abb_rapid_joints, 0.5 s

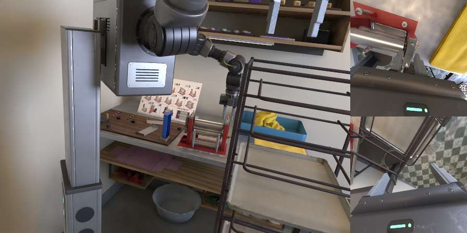R joints 8 139 21 125 -76 56 138, 301 -415 1450, 0 0 -100, 0 -100 0, 110. L joints 86 4 -114 49 -68 12 8, 642 141 1012, 1 0 -100, 76 -65 0, 29. Torso joints 928. Base. Camera -226 -862 1423, 46 83 -32, 89 -45 10
T_ROB_R: MoveAbsJ [8.5,139.4,20.8,125.2,-76.3,55.5,138.4], vmax, fine, tool0;
T_ROB_R: g_MoveTo 110.0;
T_ROB_L: MoveAbsJ [85.9,4.2,-114.2,49.5,-68.2,11.8,8.3], vmax, fine, tool0;
T_ROB_L: g_MoveTo 29.2;
Set_torso [927.6];
Set_base [0.0,0.0,0.0];

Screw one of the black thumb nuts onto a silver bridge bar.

T_ROB_R: MoveAbsJ [8.4,139.3,20.8,125.3,-76.2,55.4,138.4], vmax, fine, tool0;
T_ROB_L: MoveAbsJ [89.6,20.9,-110.0,70.7,-70.5,6.1,37.1], vmax, fine, tool0;
T_ROB_L: g_MoveTo 36.3;
Set_base [0.0,0.1,0.0];
